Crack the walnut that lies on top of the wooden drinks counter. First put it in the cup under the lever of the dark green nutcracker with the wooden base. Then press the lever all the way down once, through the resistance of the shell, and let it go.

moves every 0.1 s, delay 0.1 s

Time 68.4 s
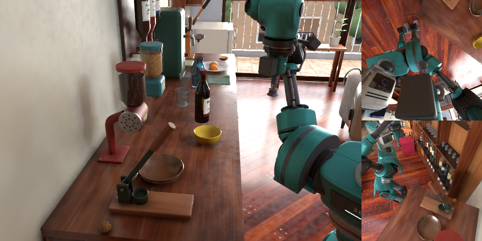C527 R553566413500600500441500580040e577556469

hold
R494505500e491503502
R484514500501501501500e477507505
R473523500502502503500e464512506
R466529499502503504500e459516506
R463532499502503504500e467515504
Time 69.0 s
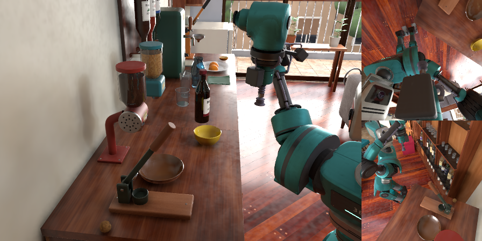C527 R543575413496600503443496582040e563561472

R462532499503504505500
R462532499503504505500
R463533499502504506500
R462533500502504507500
R462533500502504507500
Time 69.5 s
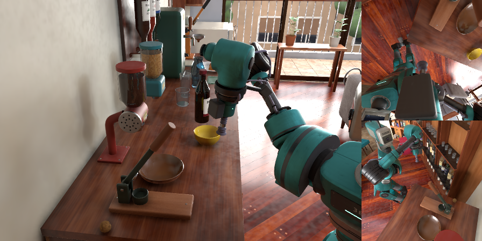C527 R522593413487599508450486586040e552566472

R463533499502504507500
R463533499503505507500
R463533500503505508500
R462533500502505509500e487501491
R462533500502504509500
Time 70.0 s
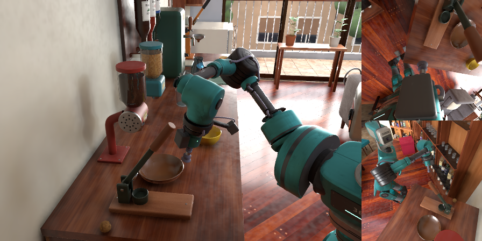C527 R501612413475596515461476589040e543568469

R463533500502504509500
R463533501502504509500
R463532502502504509500
R463533502502504510500
R462533502502504510500
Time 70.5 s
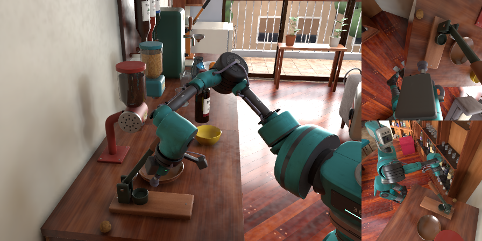C527 R480631414461589522472466590040e533570461

R462533502502503509500
R462533503502503509500
R462532503503503509500
R463532503503502509500
R468528503502502507500
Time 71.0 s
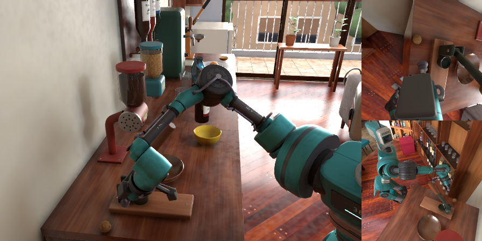C527 R459649416448580529483457589040e522576448

R475521503502501506500
R485512501
R494504500
hold
hold
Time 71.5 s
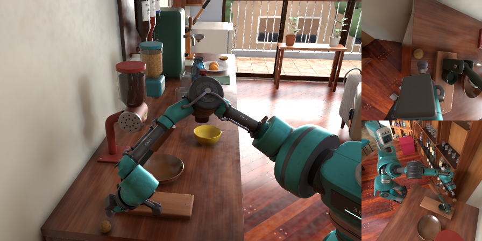C527 R452656417444577531486455588040e518580444

hold
Re501496495
Re502490486
Re503486480
Re504485477
hold
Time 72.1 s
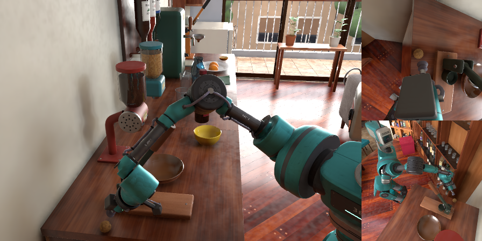C527 R452656417444577531487454588040e519575436

hold
hold
R496515502e493512501
R492529504500500500460e486525505
R491530505e487526507
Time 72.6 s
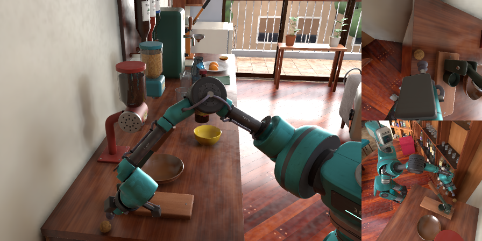C527 R450664418445577531487455588040e516580436

R493523505e490522506
R496517503e493517504
R497511502e496511504
R498506501e498506502
Re499503501
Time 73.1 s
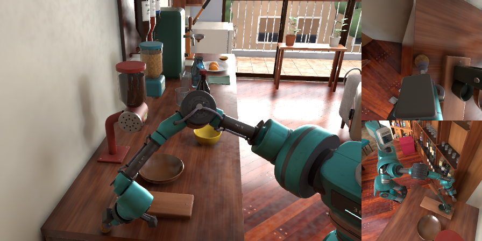C527 R448670419444577531487455588000e513587438

R499503501500500500500
hold
R500501501
R504492501501499500500
R511482501502497502500
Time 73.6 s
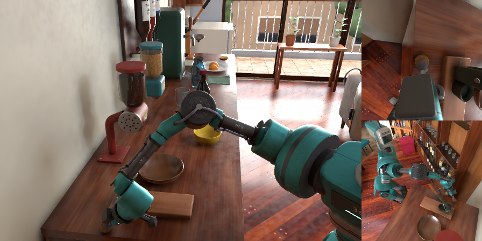C527 R449669420444577531486454588000e513586439

R521474502503494504500e514482520
R528473504505491506500e518481526
R533475509507489507500e521478523
R537477514509488508500e524476521
R536482521510487509500
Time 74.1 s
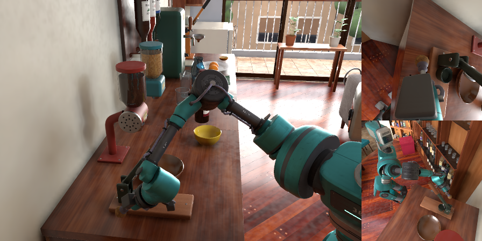C527 R464655423430566527477443579000e524575451

R533487530509486508500
R526492539508485505500
R519496544506485502500
R513499537504487501500e532494528
R508501526503490500500e524501525
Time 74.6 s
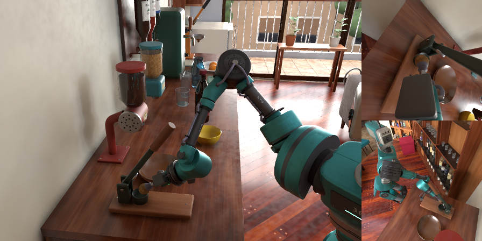C527 R478651442419557513462432563000e542567467

R504501514e513502513
hold
R500500500501500500500
hold
R498501500
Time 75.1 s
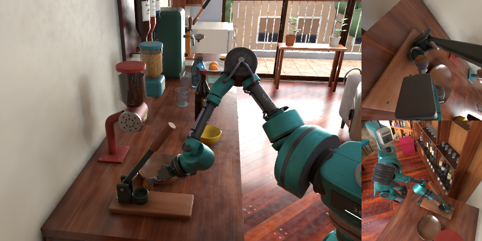C527 R479651446418557510459431559000e546568470

R492507501
R485513502
R485515502
R489515501
R494513501
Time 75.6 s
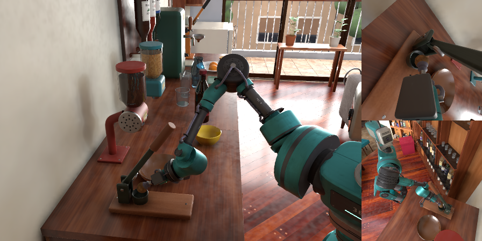C527 R473657446418557510459431560000e540574471

R497510500
R499506500
R500504500500500500530
hold
hold
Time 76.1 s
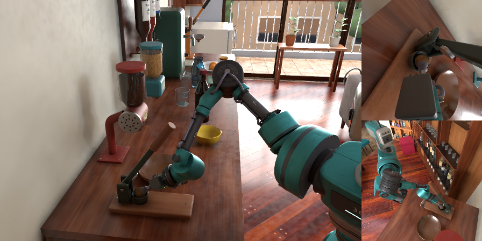C527 R472661446418557510459431560040e538578472

hold
hold
hold
R505495499500501500500
R512489497499502499500
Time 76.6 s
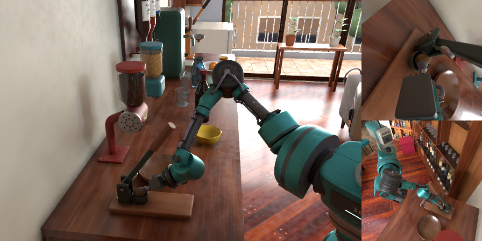C527 R473660446418557511460431560040e538577472

R517481492498505498500
R518476489498509496500
R513473486497512495500e510477486
R506473485496514494500e508488494
R500475486495515493500e505497500
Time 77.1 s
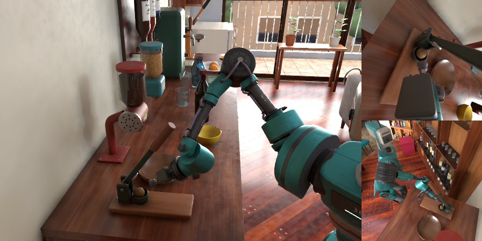C527 R480647440426563522467437570040e544566467

R497477488495515493500e501501501
R494477491495515492500e498499498
R492477493494514492500
R491477494494513491500
R491477497494513491500
